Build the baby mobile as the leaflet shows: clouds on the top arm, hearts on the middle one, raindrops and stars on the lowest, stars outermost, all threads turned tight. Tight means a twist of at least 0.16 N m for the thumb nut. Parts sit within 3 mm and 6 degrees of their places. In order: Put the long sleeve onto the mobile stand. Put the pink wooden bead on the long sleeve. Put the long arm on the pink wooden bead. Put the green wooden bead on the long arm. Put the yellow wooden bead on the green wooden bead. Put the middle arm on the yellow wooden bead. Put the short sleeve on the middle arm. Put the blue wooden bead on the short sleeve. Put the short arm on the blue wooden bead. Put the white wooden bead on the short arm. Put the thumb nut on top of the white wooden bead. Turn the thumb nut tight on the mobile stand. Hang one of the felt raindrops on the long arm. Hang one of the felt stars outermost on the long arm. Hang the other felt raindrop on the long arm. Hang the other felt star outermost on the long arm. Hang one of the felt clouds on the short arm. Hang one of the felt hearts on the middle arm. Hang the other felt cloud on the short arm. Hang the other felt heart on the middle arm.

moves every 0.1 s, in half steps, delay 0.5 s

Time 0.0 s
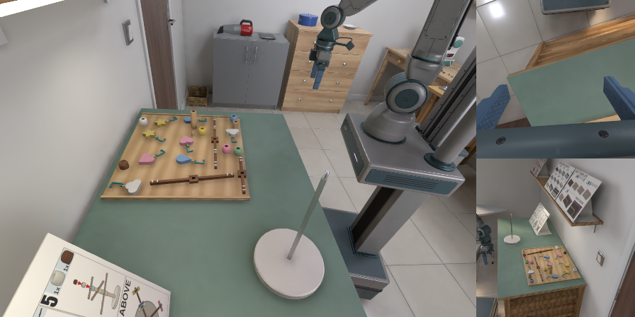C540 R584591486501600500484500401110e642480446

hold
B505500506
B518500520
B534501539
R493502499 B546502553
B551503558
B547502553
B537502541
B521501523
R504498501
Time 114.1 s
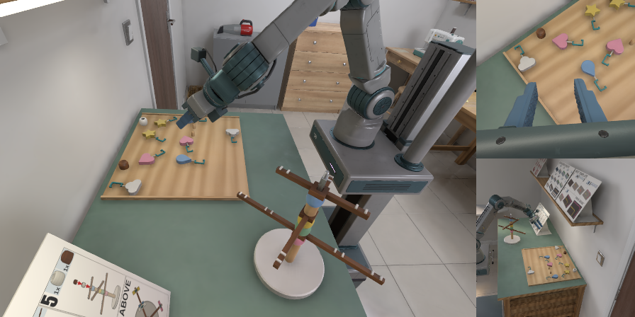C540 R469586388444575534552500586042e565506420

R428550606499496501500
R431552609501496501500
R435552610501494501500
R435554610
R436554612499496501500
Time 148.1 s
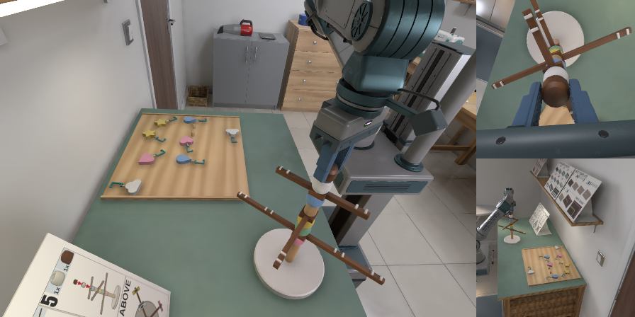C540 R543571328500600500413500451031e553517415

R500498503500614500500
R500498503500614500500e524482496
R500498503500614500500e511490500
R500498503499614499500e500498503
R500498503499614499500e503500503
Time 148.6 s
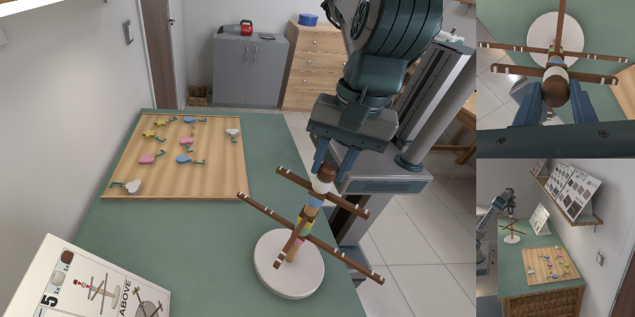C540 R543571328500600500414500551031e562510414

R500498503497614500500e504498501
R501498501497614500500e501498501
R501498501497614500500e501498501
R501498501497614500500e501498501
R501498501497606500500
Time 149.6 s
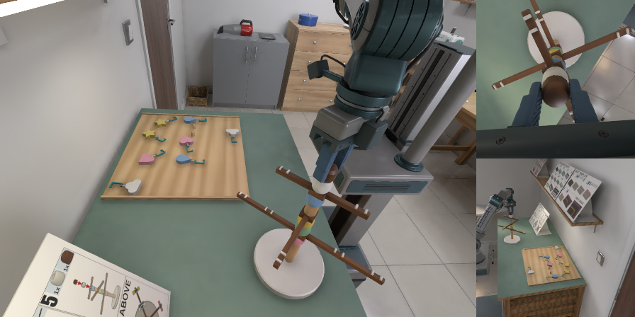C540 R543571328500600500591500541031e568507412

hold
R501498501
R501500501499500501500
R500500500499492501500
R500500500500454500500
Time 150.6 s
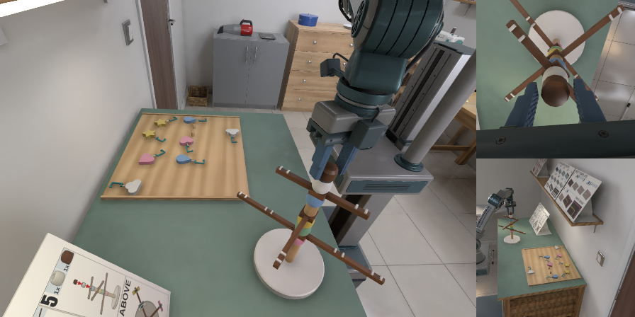C540 R543571328500600500590500544041e568507412

R501500501501388501500
R500500500500388500500
R499500501500388500500e463532503
R500500500501386501500
R500500500501386501500
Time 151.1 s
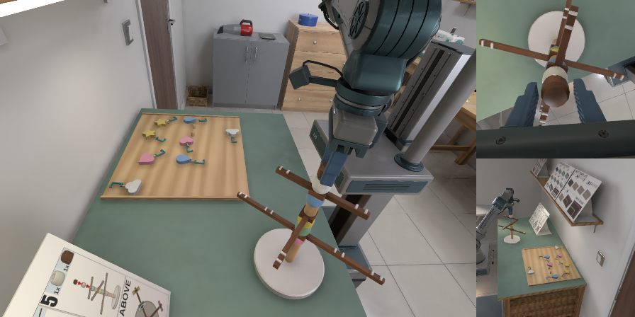C540 R543571328500600500509500600041e559512414

R500502500500388500500
R500502500500388500500
R501500501500388500500e470536496
R503500500501388501500
R500500500501388501500
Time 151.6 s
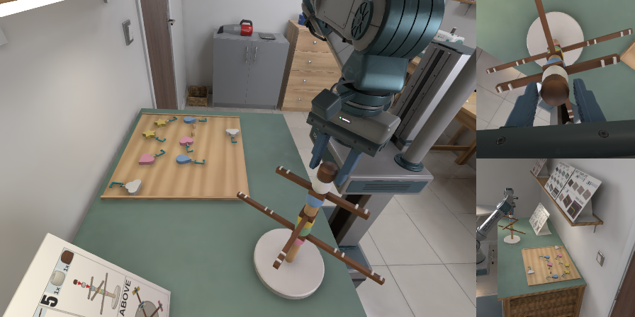C540 R543571328500600500418500557041e551520415

R500500500501386499500
R500500500501386499500
R500500500500388500500e492514497
R501500501501388501500
R501500501501386501500e500500500
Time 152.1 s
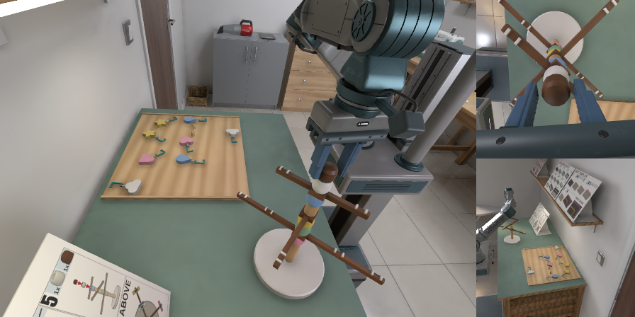C540 R543571328499600500409499458041e544528414

R500502500500386500500
R500498500500388500500e501498501
R500500500500388500500
R500498500501388501500e503496500
R500500500501394501500
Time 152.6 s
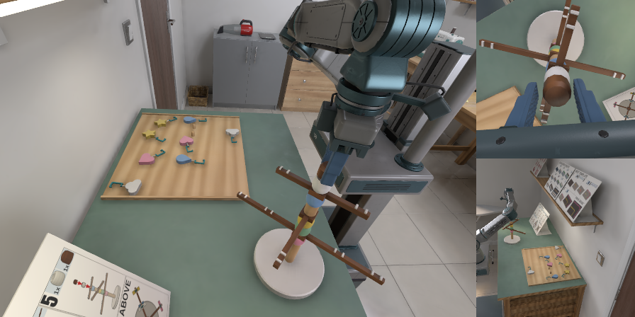C540 R543571328500600500491500400041e542532413

R501500501500432500500
R500502500500476500460
hold
R501498501500500500500
hold
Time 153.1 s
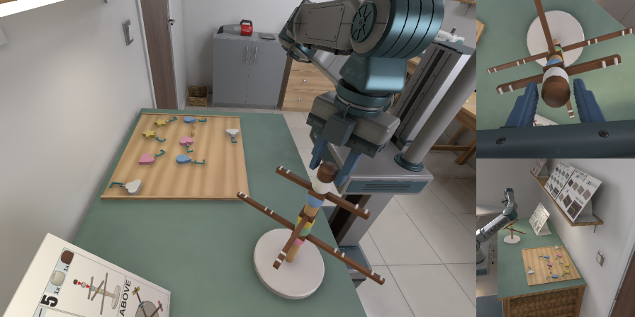C540 R543571328500600500575500433041e541533413

R501498501500508500500
R501498501500550500500
R500498500500594500500
R500498500500614500500
R500498500499618499500
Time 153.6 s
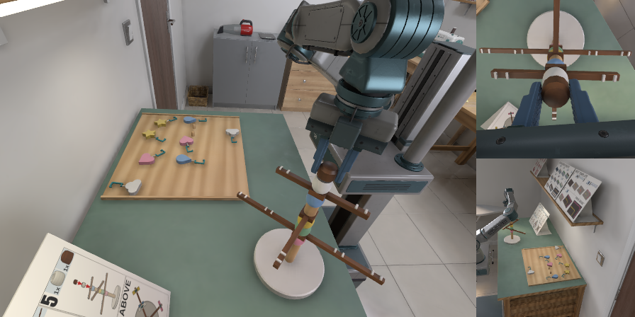C540 R543571328500600500587500450031e541534413

R499498501499618499500
R499498501499620499500
R499498501500620500500
R500498503499618501500
R500498503499618501500
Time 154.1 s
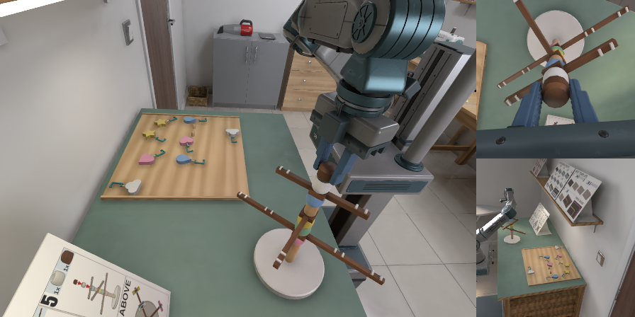C540 R543571328500600500525500403031e545527414

R500498503499620501500
R500498503499620501500
R500498503499618501500
R500496503499618501500
R500496503499620501500
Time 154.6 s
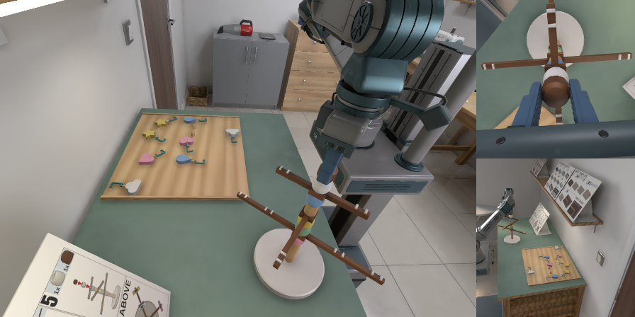C540 R543572328500600500425500433031e552518415

R500496503500620500500
R500496503500618500500
R500496503499618501500e525484497
R500496503499618501500e516490499
R500496503499618499500e506496500
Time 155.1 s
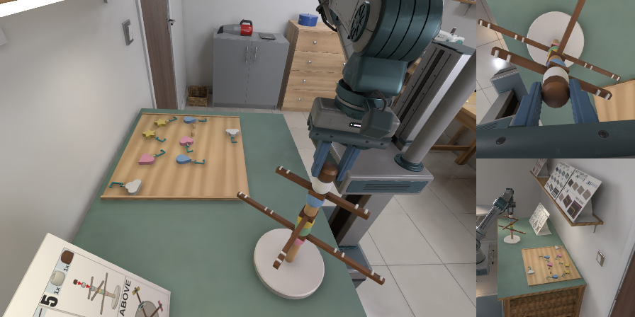C540 R543572328500600500407500537031e561510414

R501496501499620499500e499500501
R501496501499620499500e504498501
R501496501497618500500e504498501
R501496501497618500500e503498503
R501496501497620500500e504496501
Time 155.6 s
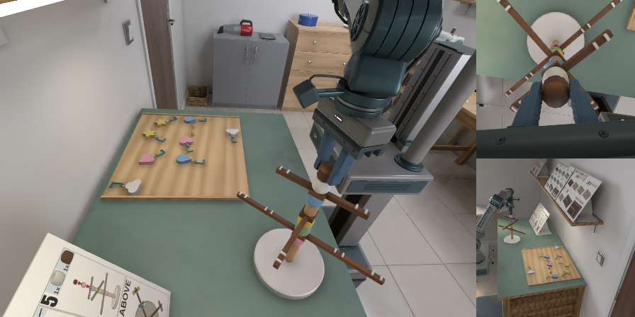C540 R543572328500600500490500600031e566507412

R501496501497620500500
R500496500497610500500
R500496500499570501500
hold
hold
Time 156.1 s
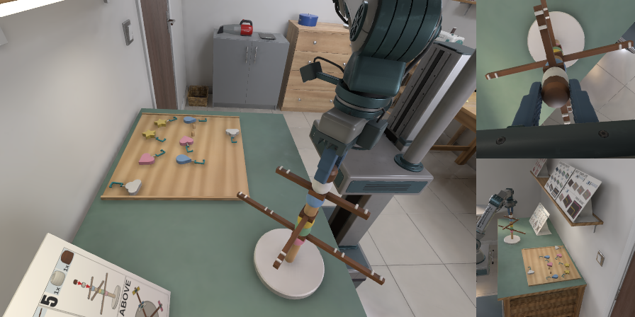C540 R543572328500600501585500553031e567507412

R499496501500500500500
hold
hold
R500496500499500501510
hold
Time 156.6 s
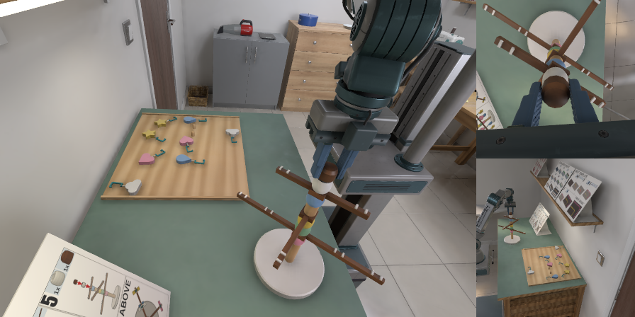C540 R543572328500600500600500503031e571505411

R501498501500500500500
hold
R500500500500492500500
R500500500500454500500
R501500501501412501500
R499502501501390501500
R499500501503388500500e465520510
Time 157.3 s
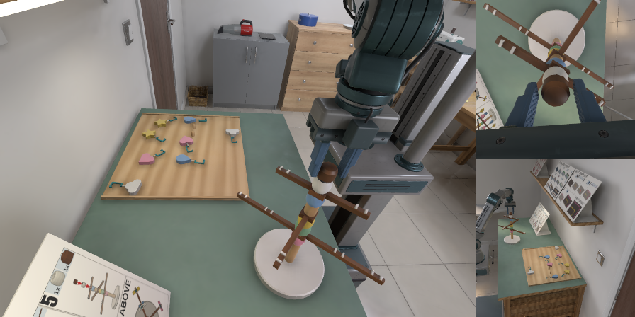C540 R543571328500600500600500503041e571505411

R500500500501388499500
R500500500500386500500
R501500501500386500500
R501500501501388501500
R500502500501388501500
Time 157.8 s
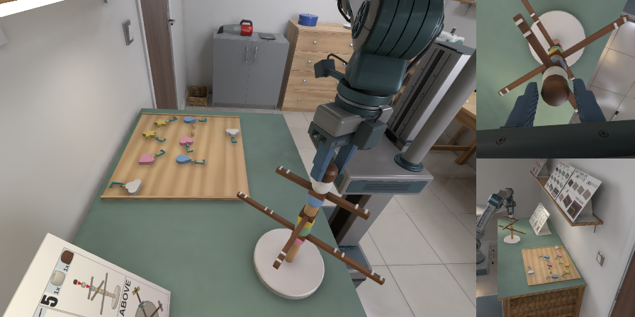C540 R543571328500600500578500563041e565508413

R500502500500388500500e465532504
R500500500500388500500
R499500501500388500500
R500500500500386500500
R501500501501386501500
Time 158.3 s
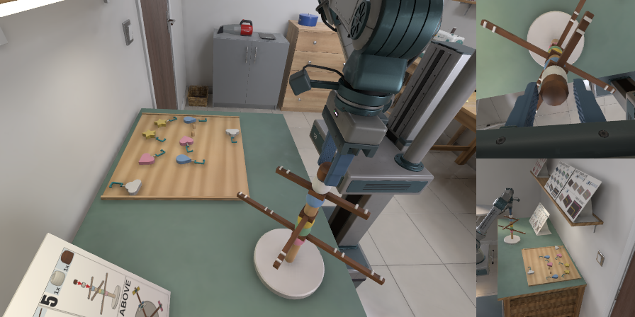C540 R543571328500600500485500599041e557514415

R500500500501388501500e470534496
R501500499500388500500
R500502500500388500500
R501502501501386501500
R501500501501386501500
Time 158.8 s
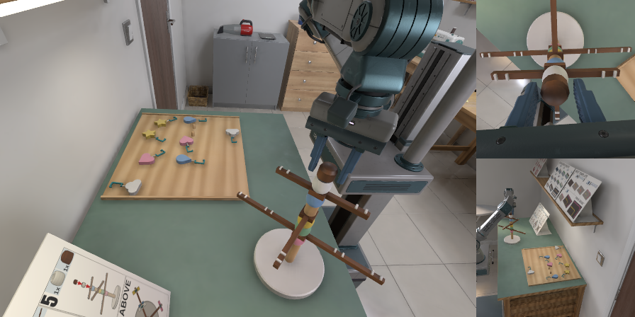C540 R543571328500600500407500536041e549522415

R500500500501388499500
R500500500501388499500e492516494
R500500500500388500500e497508497
R501498501501386501500e501500499
R500500500501386501500e499502499
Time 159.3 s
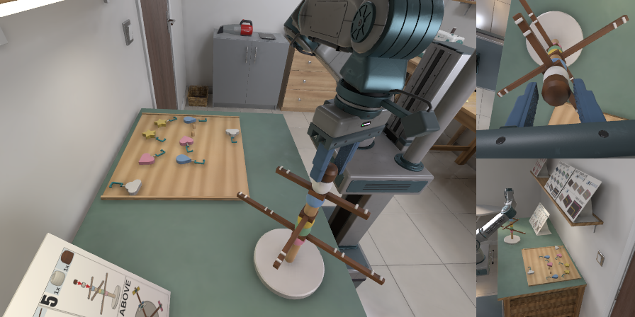C540 R543571328499600500422499437041e543530414

R500500500500388500500e500498500
R500500500500388500500e500502500
R499498501500386500500e501498499
R500500500501394501500
R500500500501434501500
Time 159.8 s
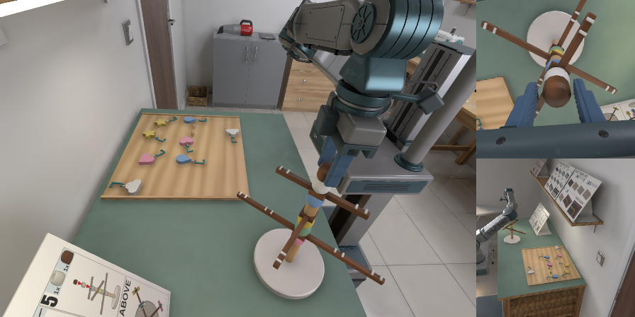C540 R543571328500600500515500401041e541533413

R500500500500476500460
hold
R501500501
hold
R501500501500508500500
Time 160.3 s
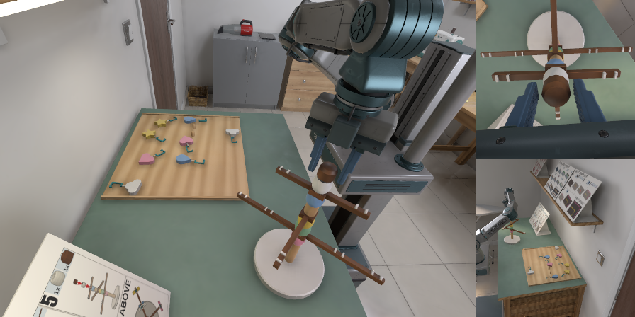C540 R543571328500600500591500458041e541534413

R501500501500546500500
R501500501500588500500
R501500501500610500500
R501500501499614499500
R500500503499614499500
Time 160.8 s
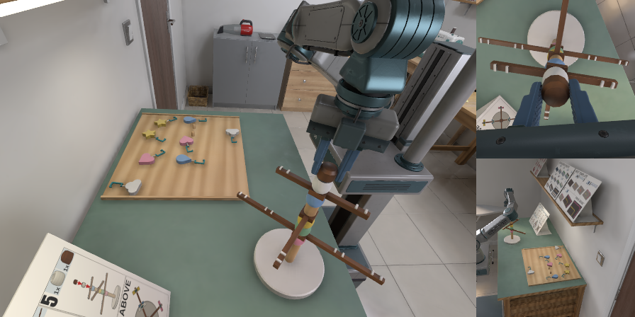C540 R543571328500600500592500462030e541534413

R500500503499614499500
R500500503499614499500
R500500503499614501500
R500500503499614501500
R500500503499614501500
